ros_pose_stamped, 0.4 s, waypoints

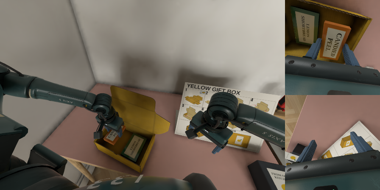R 409 -89 185, 12 -7 -99, 48 88 0, 92. L 339 284 107, 8 -1 -100, 4 100 0, 57. Base. Head 24 41. Camera 106 34 615, 69 30 -65, 40 -92 0
right_pose: {position: {x: 0.4093, y: -0.0886, z: 0.1851}, orientation: {x: 0.247, y: 0.966, z: -0.019, w: 0.067}}
right_gripper: {position: 0.0923}
left_pose: {position: {x: 0.3389, y: 0.2837, z: 0.1067}, orientation: {x: 0.021, y: 0.999, z: -0.003, w: 0.040}}
left_gripper: {position: 0.0571}
base: {forward: 0.0000, left: 0.0000, turn_left: 0.000}
head: {pan: 0.411, tilt: 0.714}

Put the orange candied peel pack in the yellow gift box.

right_pose: {position: {x: 0.4098, y: -0.0886, z: 0.1851}, orientation: {x: 0.247, y: 0.966, z: -0.019, w: 0.067}}
left_pose: {position: {x: 0.3450, y: 0.2834, z: 0.0442}, orientation: {x: 0.021, y: 0.999, z: -0.003, w: 0.040}}
left_gripper: {position: 0.0496}
